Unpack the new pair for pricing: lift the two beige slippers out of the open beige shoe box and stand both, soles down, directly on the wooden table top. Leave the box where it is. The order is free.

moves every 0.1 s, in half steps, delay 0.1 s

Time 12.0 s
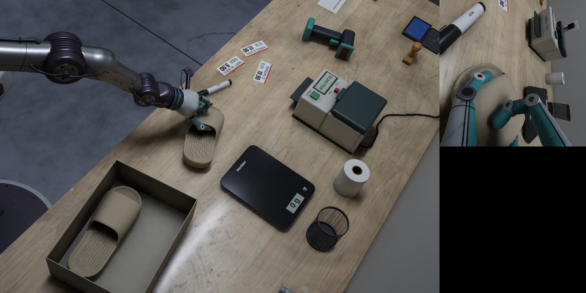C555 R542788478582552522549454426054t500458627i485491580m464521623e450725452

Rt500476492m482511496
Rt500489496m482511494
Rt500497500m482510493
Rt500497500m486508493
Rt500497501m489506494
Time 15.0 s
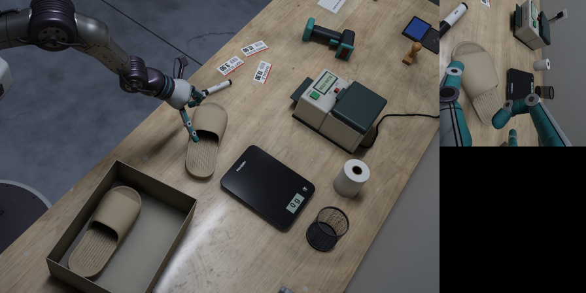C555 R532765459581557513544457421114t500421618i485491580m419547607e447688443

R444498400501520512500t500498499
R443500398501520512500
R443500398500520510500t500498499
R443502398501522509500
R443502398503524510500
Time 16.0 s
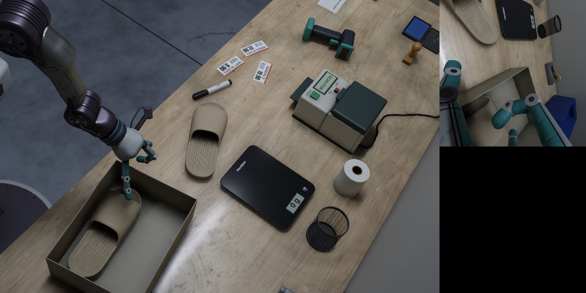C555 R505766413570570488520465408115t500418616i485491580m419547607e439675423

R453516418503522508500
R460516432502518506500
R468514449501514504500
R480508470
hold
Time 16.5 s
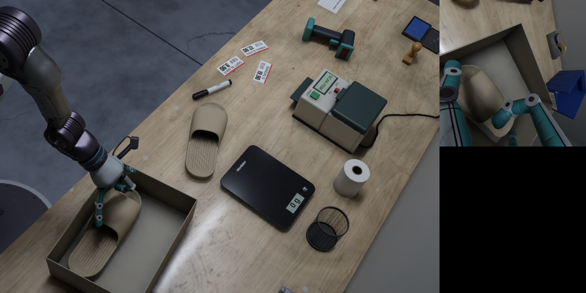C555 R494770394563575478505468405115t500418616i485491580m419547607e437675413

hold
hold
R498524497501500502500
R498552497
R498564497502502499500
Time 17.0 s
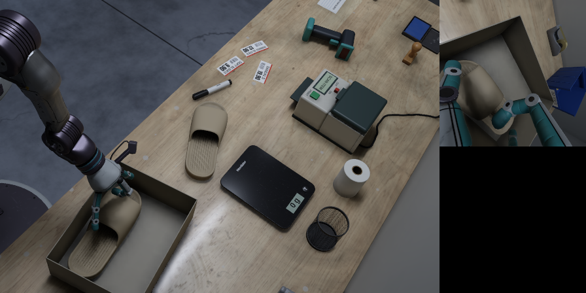C555 R494772393562575478505468405115t500418616i485491580m419547607e438676412

R499558498
R497548500
R497536500
R496528498
R496520498
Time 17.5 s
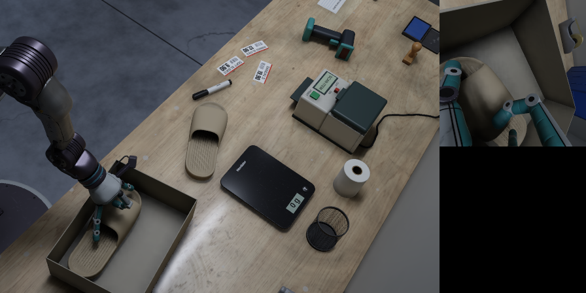C555 R494786393562575478504469405115t500418616i485491580m419547607e444688410

R496510498
hold
hold
Rt500510505m504498504
Rt500523509m513492511
Rm517490513
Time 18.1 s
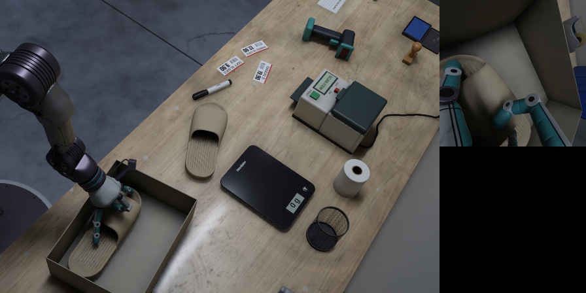C555 R494789393562575478504469405114t500420617i485491580m419547607e444691410

Rt500518505m517490512
Rt500509499m518490509
Rt500512500m519489508
Rt500513501m519489507
Rm519489506
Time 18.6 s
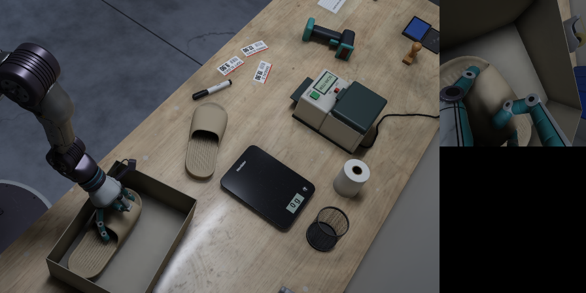C555 R494789393562575478504469405085t500440623i485491580m439535621e444691410

Rm519489505
Rm519489504
Rm519489503
hold
R498494497
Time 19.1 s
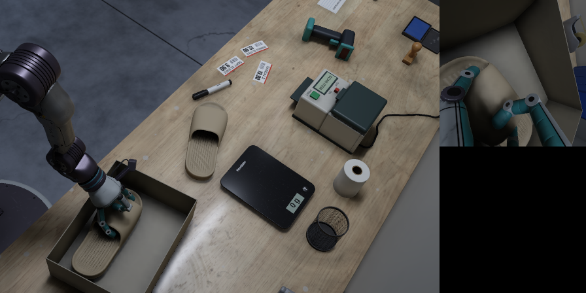C555 R494789393562575478504469405075t500440624i485491580m452528625e444691410

R504470495
R510440493
R510416493
R509406491
R507404492
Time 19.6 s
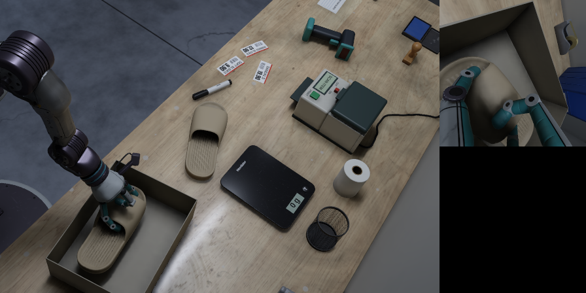C555 R496776392562575478504469405071t500441624i485491580m457525626e439678412

R507410492
R505422494
R505436494
R501460494
R499484496500500500500
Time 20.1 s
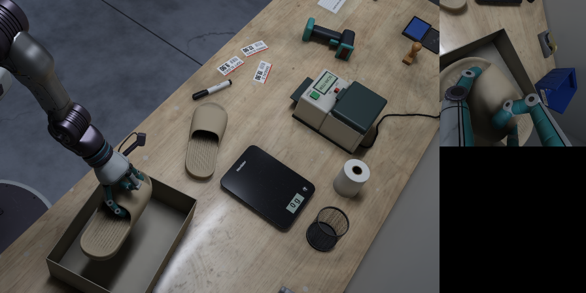C555 R498756391562575478504469405069t500443625i485491580m458524626e431667414

hold
hold
hold
hold
R506494535501492502500
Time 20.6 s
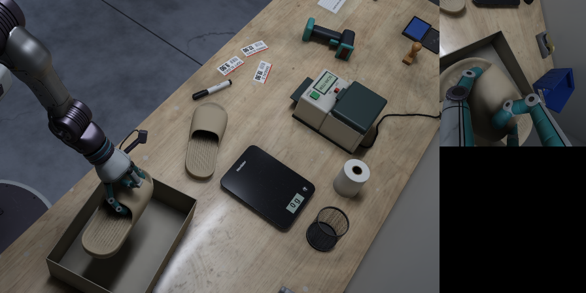C555 R499756391562575478504469405067t500444625i485491580m458524626e431667414

R516490573503484500500
R524488597502480499500
R526488607502478499500m506496500
R527486612503476500500
R527486612503478500500
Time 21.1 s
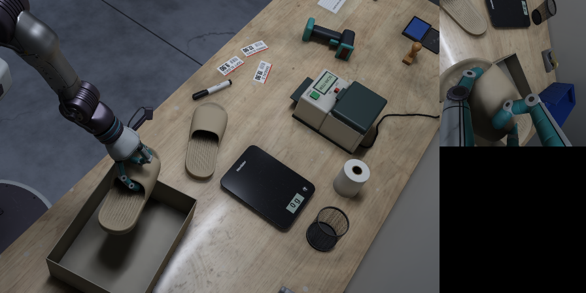C555 R503754409565575487516470406067t500445625i485491580m459524626e432666422

R528486613504478499500m505497499
R528488613504478499500
R527488614503478500500
R527488612503478500500
R527490612503480500500
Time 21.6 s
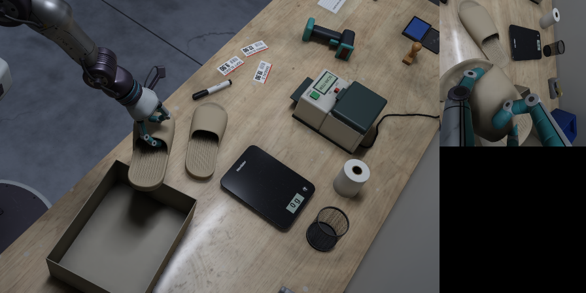C555 R511751438565576502534473410065t500446625i485491580m460523625e434667435

R526500610504480499500
R521530596504484499500
R517564577503486500500
R510592545
R503606518
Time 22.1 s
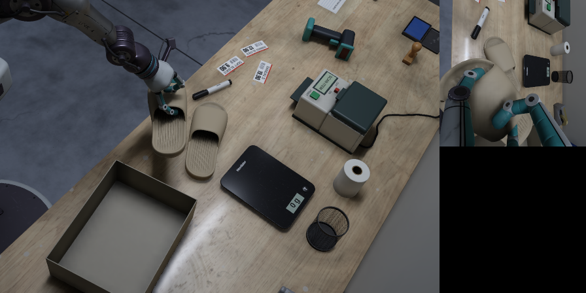C555 R518757464564576514548475416065t500447625i485491580m460523625e439675446

R497608502
R496598498
R496580495
R496562495
R496544495
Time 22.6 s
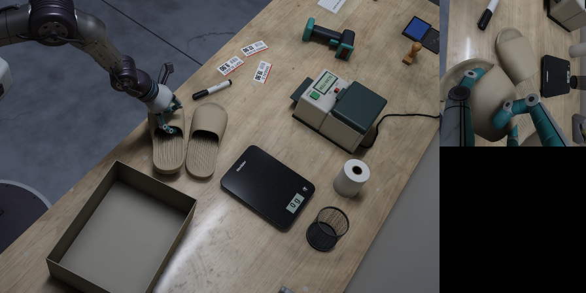C555 R518784466563576515549475416064t500447625i485491580m460523625e449696449

R496530495
R496516495
hold
hold
hold
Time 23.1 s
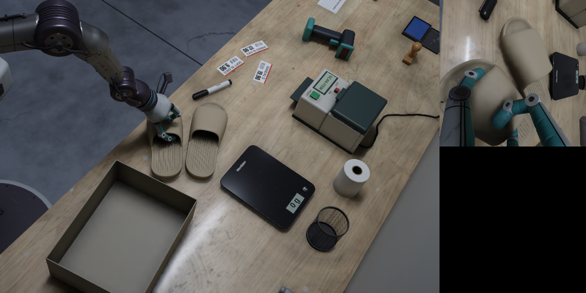C555 R518790466564576515549475417063t500447625i485491580m461522625e449700449

Rt500486496m490506500
Rt500478492m487507499
Rt500475489m481511496
Rt500484494m481511494
Rt500496500m482511492
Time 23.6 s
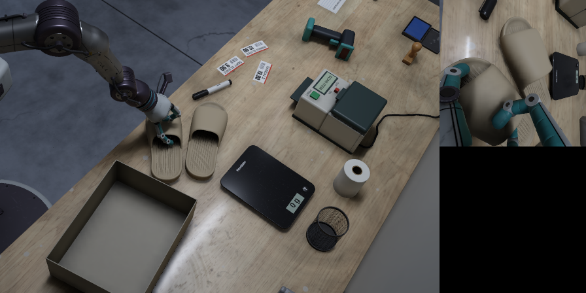C555 R518790466564576515549475416089t500425617i485491580m447531623e449700449

Rt500500502m483510491
Rt500500501m486508491
Rt500498500m489506493
Rm492505494
Rt500498500m493504495
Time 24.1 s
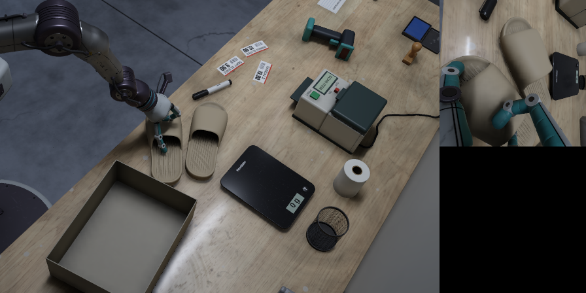C555 R518790466564576515549475416109t500421618i485491580m425544612e449700449

Rm495503496
Rm497502497
hold
Rt500500499
hold
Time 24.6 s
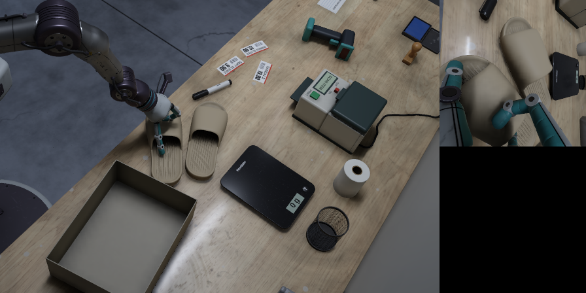C555 R518790466564576515549475416114t500420618i485491580m418547607e449700449

R500500497t500499499
hold
Rt500498500
R498498497t500499500
hold
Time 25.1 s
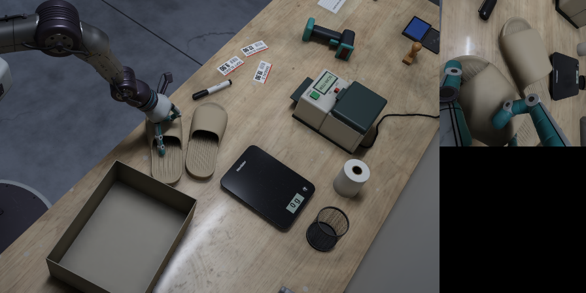C555 R519790466564576515549475416116t500418617i485491580m418547607e450700449

R498478497
R498444497
R495412496500500497500
R486396495501500494500
R477398492501500492500
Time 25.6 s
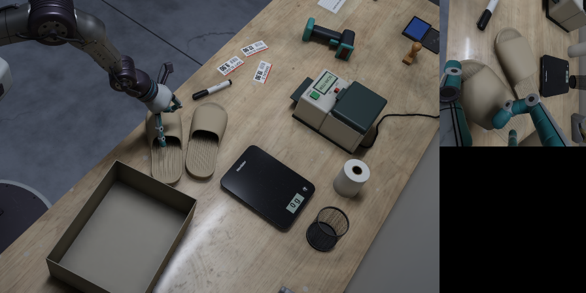C555 R518777466565575515549475416116t500418617i485491580m418547607e447692449

R465412489502500489500
R459430488503500488500
R462446488503500488500
R473466490503500490500
R487484492
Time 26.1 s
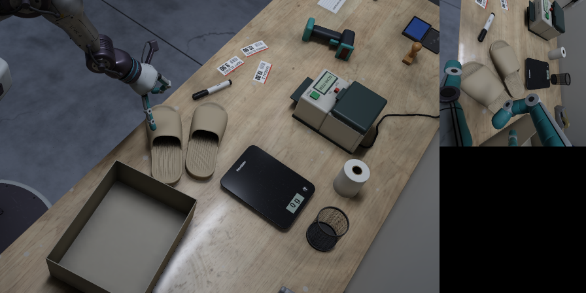C555 R509758464572568517546472416116t500418617i485491580m418547607e438673447

R496496495
hold
hold
hold
hold
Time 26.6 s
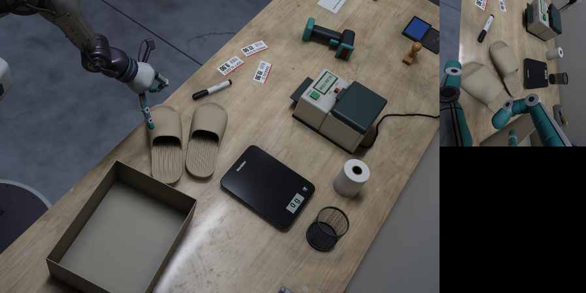C555 R509757464572567517546472416116t500418617i485491580m418547607e437671446

hold
hold
hold
hold
hold
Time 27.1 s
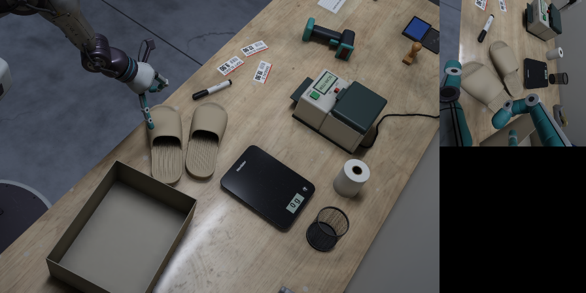C555 R509757464572567517546472416116t500418617i485491580m418547607e437671446

done
